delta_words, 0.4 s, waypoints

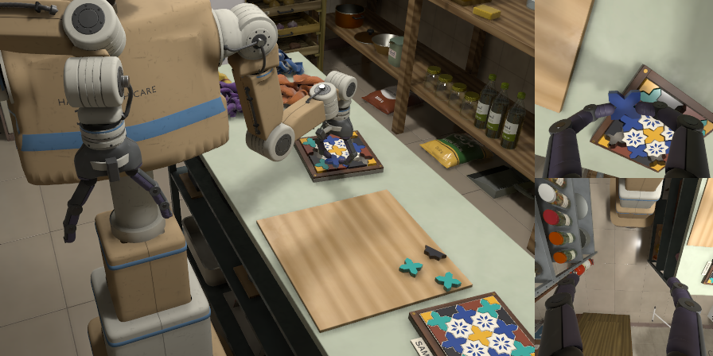R -225 604 739, 0 100 0, 92 0 39, 126, tips 0 -74 146, 0 74 147. L 191 979 1466, 1 100 -1, -76 1 65, 26, tips 0 23 130, 0 -20 131. Base. Camera 1843, 0 58 82, 100 0 0

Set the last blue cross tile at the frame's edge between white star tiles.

R right 0 tipaway 0 L left 33 down 5 away 80 tipaway 1 ccw 7 close 15t500493497i500510495 B500500500
